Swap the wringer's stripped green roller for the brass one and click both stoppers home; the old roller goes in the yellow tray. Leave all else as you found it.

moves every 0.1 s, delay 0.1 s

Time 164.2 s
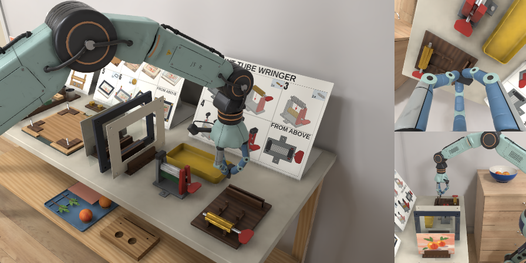C531 R524645443501600502560498580010t500490644i513505645m486506645e454546402

R524519493t500526481
R511516497
R503509500t500524484i462483465m540483464
R500505500t500518489i466486473m536486472
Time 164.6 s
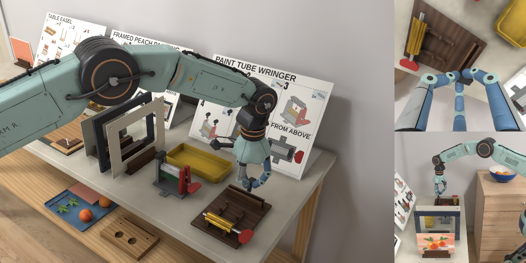C531 R536653439502600503559497580009t500491643i513506645m486506645e462559401

R500501500501500499500t500516491i468488476m534487475
hold
Rm534487474
hold
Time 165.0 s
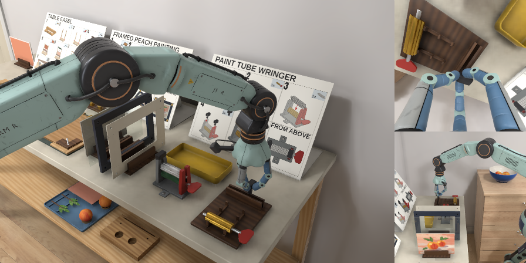C531 R536654439502600503560496580010t500490644i513506645m486506646e462559401

hold
R499502500503500498500
R497504499505501496500
R497505498504501497500t500516491i467488475m535487474
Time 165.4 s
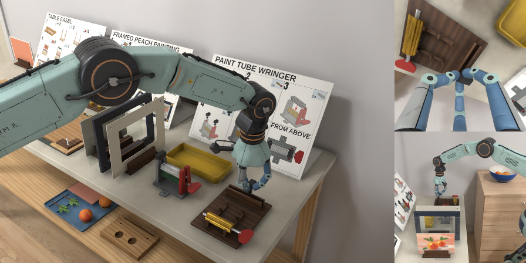C531 R536655439504600505559494580010t500490644i513506645m486506646e461558401

R499505499
R500506500
R500505500m536487473
hold
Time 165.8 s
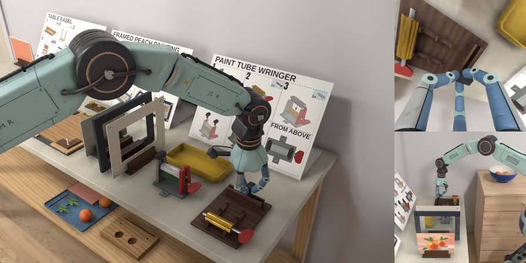C531 R535657439506599509560489579010t500490644i513506645m486506646e461555400

hold
hold
R501504500t500515491i466488474m536487472
R501508500
